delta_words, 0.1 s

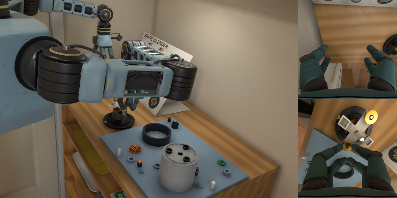R -25 482 907, 0 100 0, 38 0 93, 17, tips 18 -17 130, 19 16 130, -19 6 127, -19 -6 127. L -170 417 1191, 0 100 -1, 52 -1 -85, 91, tips 18 53 131, 19 -54 131, -19 -53 131, -19 53 131. Base. Camera 577, 5 44 90, 99 -10 0

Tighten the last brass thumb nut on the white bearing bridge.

R left 8 near 9 cw 38 close 15t500510497i500485494m500493497r500506497 L right 0 tipaway 0 open 1i500500500m500500500r500500500 B500500500
